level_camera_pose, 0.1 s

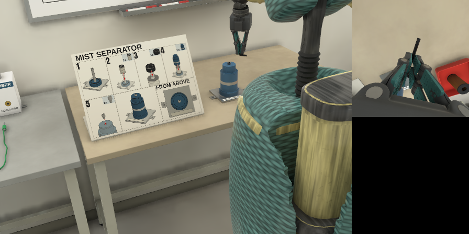R 235 557 1543, 2 100 6, 95 0 -33, 7. Base. Camera 700, -3 49 87, 100 6 0
R559639636502600506595500467007 B500500500

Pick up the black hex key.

R553634624502600506594500467007
